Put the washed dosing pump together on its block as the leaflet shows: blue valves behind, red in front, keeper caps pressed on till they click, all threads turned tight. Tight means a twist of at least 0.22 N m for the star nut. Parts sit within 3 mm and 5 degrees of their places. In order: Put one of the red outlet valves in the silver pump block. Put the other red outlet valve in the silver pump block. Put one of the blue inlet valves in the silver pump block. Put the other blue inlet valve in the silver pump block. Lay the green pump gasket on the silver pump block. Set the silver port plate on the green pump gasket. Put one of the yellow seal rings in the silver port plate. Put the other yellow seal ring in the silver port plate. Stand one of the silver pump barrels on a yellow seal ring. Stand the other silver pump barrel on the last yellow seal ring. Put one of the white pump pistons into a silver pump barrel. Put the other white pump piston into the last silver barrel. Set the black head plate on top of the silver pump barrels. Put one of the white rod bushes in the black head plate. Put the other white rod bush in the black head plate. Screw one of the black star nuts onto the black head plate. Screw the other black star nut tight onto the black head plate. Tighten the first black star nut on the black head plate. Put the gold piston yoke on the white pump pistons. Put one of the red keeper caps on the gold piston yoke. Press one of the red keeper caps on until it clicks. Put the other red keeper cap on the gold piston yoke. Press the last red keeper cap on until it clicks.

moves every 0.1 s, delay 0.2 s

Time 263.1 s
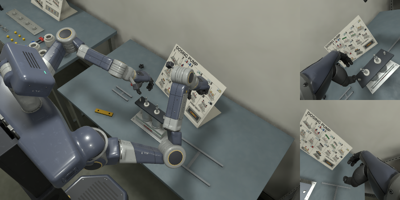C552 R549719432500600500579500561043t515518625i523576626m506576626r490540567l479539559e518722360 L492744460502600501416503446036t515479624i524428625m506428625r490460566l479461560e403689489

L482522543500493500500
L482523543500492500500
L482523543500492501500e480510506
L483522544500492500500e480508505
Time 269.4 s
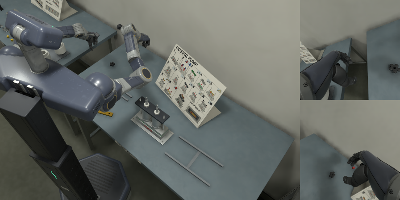C552 R487766564500600500564500577044t515518625i523576626m506576626r490540567l479539559e487733468 L405781588500600500479500402044t515483624i524424625m506424625r490460566l479461560e332709524

R501546498501503500500e489511499
R501534498
R500521498501501500500
R500510498
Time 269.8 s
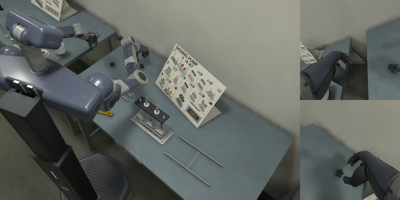C552 R485791565500600500568500573044t515518625i523576626m506576626r490540567l479539559e482739467 L405781588500600500479500402044t515483624i524424625m506424625r490460566l479461560e332709524

hold
hold
hold
hold
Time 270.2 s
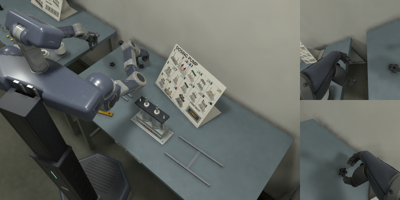C552 R485797565500600500569499573044t515518625i523576626m506576626r490540567l479539559e480741467 L405781588500600500479500402044t515483624i524424625m506424625r490460566l479461560e332709524

R500499499
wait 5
R501499498
R502499498
hold
hold
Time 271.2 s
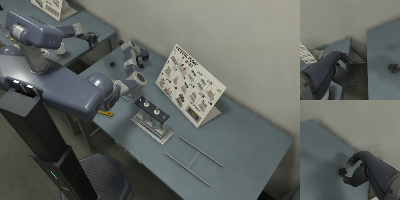C552 R486797565500600500569499573044t515518625i523576626m506576626r490540567l479539559e480741467 L405781588500600500479500402044t515483624i524424625m506424625r490460566l479461560e332709524

hold
R499505498500501501500
R499511498
R499516498
R499518498
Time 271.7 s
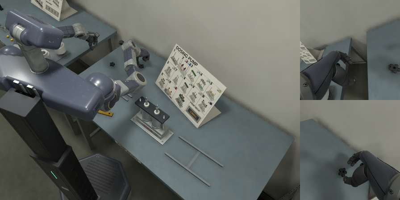C552 R486798565500600500569500572044t515518625i523576626m506576626r490540567l479539559e480741467 L405781588500600500479500402044t515483624i524424625m506424625r490460566l479461560e332709524

R499516498
R500512498500500500500
R500506498
hold
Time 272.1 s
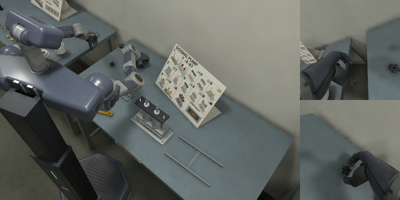C552 R485806565499600500569500572044t515518625i523576626m506576626r490540567l479539559e478742467 L405781588500600500479500402044t515483624i524424625m506424625r490460566l479461560e332709524

hold
Rt500505500i500495500m500495500
Rt500506500i500494500m500494500
Rt500506500i500493500m500494500
Rt500505500i500493500m500494500
